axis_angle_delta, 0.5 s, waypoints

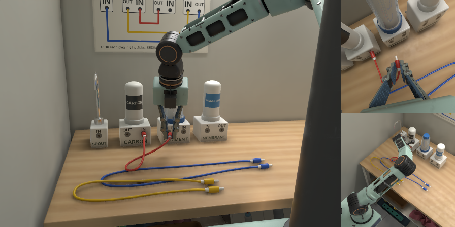R 625 101 82, 38 -8 -92, -20 -98 0, 14. Camera -205 260 382, 94 -18 -27, -18 -98 2

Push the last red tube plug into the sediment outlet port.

position: 2.6 -0.5 -2.0; rotation: -0.02 0.02 1.00 11.6; gripper: 0.0
